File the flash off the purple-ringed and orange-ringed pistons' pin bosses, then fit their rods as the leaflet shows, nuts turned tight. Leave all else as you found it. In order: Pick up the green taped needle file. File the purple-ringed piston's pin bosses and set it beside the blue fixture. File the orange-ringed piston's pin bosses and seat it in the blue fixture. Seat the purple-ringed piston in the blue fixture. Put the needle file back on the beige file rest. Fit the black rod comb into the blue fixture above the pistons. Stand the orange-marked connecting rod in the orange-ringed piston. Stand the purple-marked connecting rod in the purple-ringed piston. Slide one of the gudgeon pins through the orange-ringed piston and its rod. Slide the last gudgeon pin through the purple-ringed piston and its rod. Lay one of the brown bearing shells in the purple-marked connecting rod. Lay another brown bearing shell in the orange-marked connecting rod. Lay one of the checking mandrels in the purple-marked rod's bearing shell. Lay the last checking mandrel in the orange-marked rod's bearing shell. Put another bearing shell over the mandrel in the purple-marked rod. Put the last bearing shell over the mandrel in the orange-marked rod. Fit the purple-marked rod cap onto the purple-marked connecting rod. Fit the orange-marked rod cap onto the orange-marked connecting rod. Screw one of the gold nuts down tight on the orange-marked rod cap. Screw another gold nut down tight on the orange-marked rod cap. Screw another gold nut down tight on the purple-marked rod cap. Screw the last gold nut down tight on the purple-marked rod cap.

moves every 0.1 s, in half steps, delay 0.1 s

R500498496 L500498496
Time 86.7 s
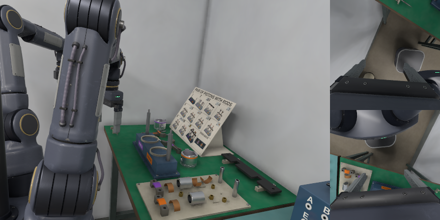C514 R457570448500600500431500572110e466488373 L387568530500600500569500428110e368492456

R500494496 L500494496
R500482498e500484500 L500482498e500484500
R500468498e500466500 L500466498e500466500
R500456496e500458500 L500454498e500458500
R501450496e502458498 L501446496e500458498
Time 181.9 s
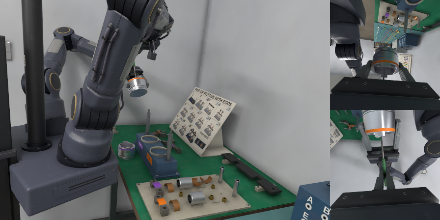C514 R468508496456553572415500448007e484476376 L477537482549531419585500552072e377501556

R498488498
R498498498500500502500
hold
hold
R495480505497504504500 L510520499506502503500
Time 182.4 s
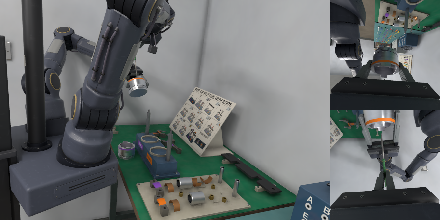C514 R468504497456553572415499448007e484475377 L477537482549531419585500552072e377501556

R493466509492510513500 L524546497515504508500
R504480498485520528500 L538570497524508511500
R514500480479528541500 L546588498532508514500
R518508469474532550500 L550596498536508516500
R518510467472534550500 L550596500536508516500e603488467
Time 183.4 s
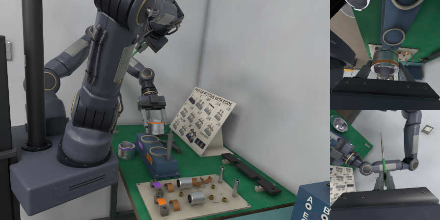C514 R475504488455550574427432502007e480478370 L500579482526576441592499539072e421497543

R517512472472532550500 L518562502515502506500
R517512472472532550500 L508534503
R517510472472532550500 L500508500502500500500
R517510472472532550500
R519512471472532550500e485502492
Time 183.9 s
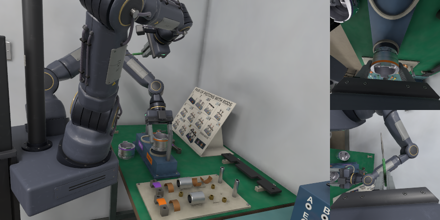C514 R481507481454549574471413540007e474479366 L505593482519585450593500536072e433501536

R519512471472532550500
R519512471470532550500
R519512471470530552500
R517512472472530552500
R517512472472530550500
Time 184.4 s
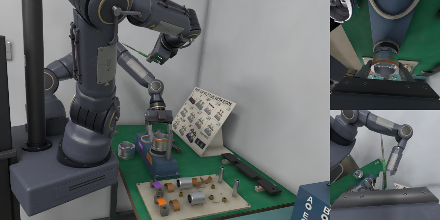C514 R487511473454547575528427563007e469478365 L505593482519585450593500536072e433501536

R517510472472530550500
R519510473472530550500
R519512473470530550500
R517512474474528548500
R513510476477524543500e493494509
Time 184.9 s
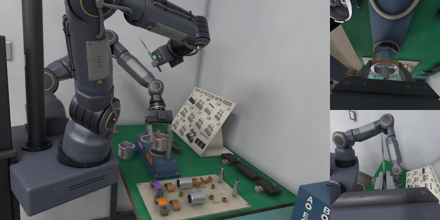C514 R493514465453545576572470562007e464476367 L505593482519585450593500536072e433501536

R510506483482518533500e497496506
R507504489488512520500
R499500494493506509500
hold
R496498500500500500500
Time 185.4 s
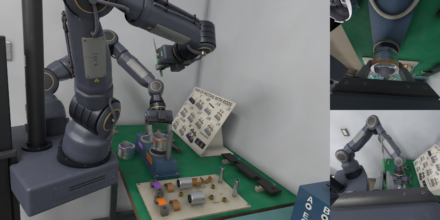C514 R496516461453544577585500552007e463475369 L505593482519585450593500536072e433501536

hold
hold
L498502502
L499504504
L499506504
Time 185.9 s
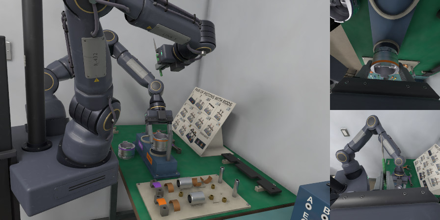C514 R496516461453544577585500552007e463475369 L505594482519585450593500536072e433501536

L498508502
L498508500502500500500
L498508500
L496508500
L496508500
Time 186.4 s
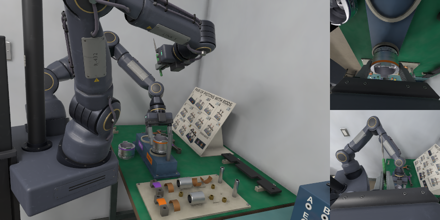C514 R496516461453544577585500552007e463475369 L506596483519585451593500536072e434502536

L498506500
L498496500
hold
hold
L496498500
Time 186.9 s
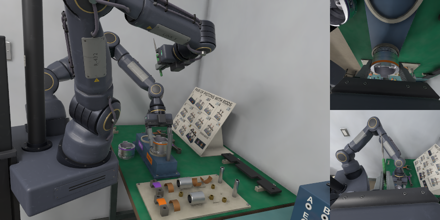C514 R496516461453544577585500552007e463475369 L506597483519585451593500536072e435502536

hold
hold
L498494500
hold
L498494500
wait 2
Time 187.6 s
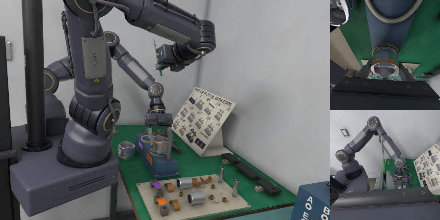C514 R496516461453544577585500552007e463475369 L505597483519585451593500536072e434502536

hold
L498500500
L498502500498500500500
L498506500
L498508500
hold
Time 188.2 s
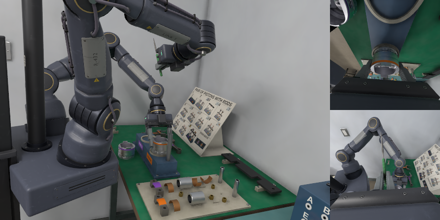C514 R496516461453544577585500552007e463475369 L506598483519585450593500536072e435503537

L498500500
hold
hold
L498500500500500498519
hold
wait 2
